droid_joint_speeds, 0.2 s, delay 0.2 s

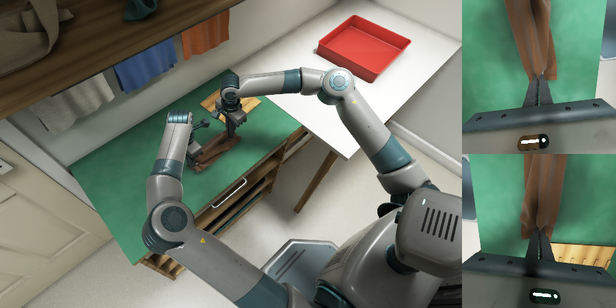R joints 111 12 -114 66 117 -82 -42, 722 -68 21, 0 0 -100, 100 0 0, 4. L joints 113 20 -116 72 116 -81 -45, 718 145 21, 0 0 -100, -100 0 0, 5. Torso joints 457. Base. Camera 245 365 903, 39 -35 -85, -67 -74 0

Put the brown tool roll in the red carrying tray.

[0.04, -0.01, 0.04, -0.03, 0.02, -0.06, -0.01, 1.00, 0.04, -0.01, 0.04, -0.03, 0.02, -0.07, -0.01, 1.00, 0.000, 0.000, 0.000, 0.00]
